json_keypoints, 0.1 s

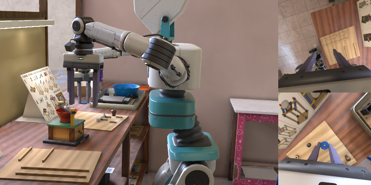R 496 -484 87, 0 -1 -100, -88 -47 0, 36. L 370 370 273, 0 0 -100, 97 -24 0, 75. Base. Camera 170 1712 573, 1 -98 -19, -100 -1 3
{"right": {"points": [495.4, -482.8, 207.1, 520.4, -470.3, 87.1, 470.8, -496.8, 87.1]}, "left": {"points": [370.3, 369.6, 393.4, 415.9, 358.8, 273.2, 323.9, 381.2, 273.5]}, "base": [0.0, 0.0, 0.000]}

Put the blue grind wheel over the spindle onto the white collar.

{"right": {"points": [498.0, -435.5, 225.1, 517.4, -425.4, 105.0, 478.1, -446.4, 105.2]}, "left": {"points": [370.3, 369.9, 393.2, 416.0, 359.0, 273.1, 324.1, 381.4, 273.4]}, "base": [-0.2, 0.0, 0.000]}
